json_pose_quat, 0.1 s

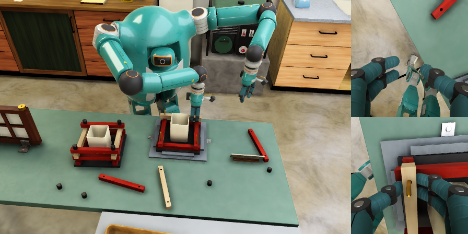R 345 51 80, 0 -2 -100, 85 -53 1, 13, tips 0 -15 145, 12 15 146, -12 15 146. L 391 296 148, -4 3 -100, 45 -89 -4, 30, tips 0 24 146, 12 -22 146, -12 -23 147. Base. Camera 1203 -495 945, -67 35 -65, 45 89 1
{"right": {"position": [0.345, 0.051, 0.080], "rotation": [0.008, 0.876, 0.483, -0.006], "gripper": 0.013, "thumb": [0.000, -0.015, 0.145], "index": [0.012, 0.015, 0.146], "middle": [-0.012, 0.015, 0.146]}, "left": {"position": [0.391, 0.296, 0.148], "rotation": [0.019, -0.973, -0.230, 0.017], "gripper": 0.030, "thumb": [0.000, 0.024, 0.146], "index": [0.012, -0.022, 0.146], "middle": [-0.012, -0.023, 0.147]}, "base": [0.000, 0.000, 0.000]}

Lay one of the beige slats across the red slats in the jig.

{"right": {"position": [0.345, 0.051, 0.076], "gripper": 0.016, "thumb": [0.000, -0.017, 0.145], "index": [0.012, 0.017, 0.146], "middle": [-0.012, 0.017, 0.146]}, "left": {"gripper": 0.029}}
